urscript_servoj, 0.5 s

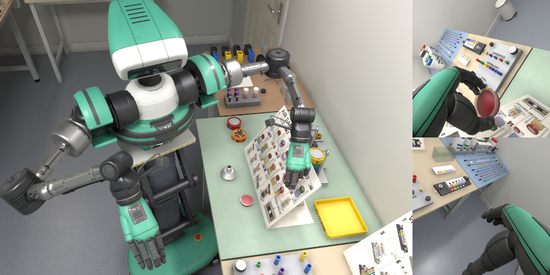R joints 82 57 -52 114 -112 97 -132, 475 -214 408, 0 0 -100, 100 0 0, 96, tips 15 -12 123, 21 106 124, 4 106 125, -13 107 122, -28 104 102. L joints 68 88 -62 118 95 -57 -18, 435 308 278, 10 10 -99, -71 71 0, 48, tips 15 -14 125, 23 -78 125, 7 -77 125, -10 -43 56, -22 -42 51. Torso joints 375. Base. Camera 874 -299 1188, -59 36 -72, 50 86 2
servoj([1.4261, 0.9940, -0.9061, 1.9974, -1.9633, 1.6880, -2.3038]) # right
rq_move(0) # right
set_thumb([0.015, -0.012, 0.123]) # right
set_index([0.021, 0.106, 0.124]) # right
set_middle([0.004, 0.106, 0.125]) # right
set_ring([-0.013, 0.107, 0.122]) # right
set_little([-0.028, 0.104, 0.102]) # right
servoj([1.1891, 1.5379, -1.0896, 2.0662, 1.6520, -0.9902, -0.3173]) # left
rq_move(127) # left
set_thumb([0.015, -0.014, 0.125]) # left
set_index([0.023, -0.078, 0.125]) # left
set_middle([0.007, -0.077, 0.125]) # left
set_ring([-0.010, -0.043, 0.056]) # left
set_little([-0.022, -0.042, 0.051]) # left
set_torso([0.375])
set_base([0.000, 0.000, 0.0000])

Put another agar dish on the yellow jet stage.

servoj([1.4266, 0.9932, -0.9066, 1.9969, -1.9643, 1.6884, -2.3038]) # right
servoj([1.2106, 1.7082, -1.0473, 1.8013, 2.1485, -1.2600, -1.0933]) # left
rq_move(166) # left
set_thumb([0.015, -0.028, 0.123]) # left
set_index([0.023, -0.070, 0.124]) # left
set_middle([0.006, -0.070, 0.123]) # left
set_ring([-0.010, -0.042, 0.056]) # left
set_little([-0.021, -0.042, 0.051]) # left
set_base([0.000, 0.000, -0.0001])
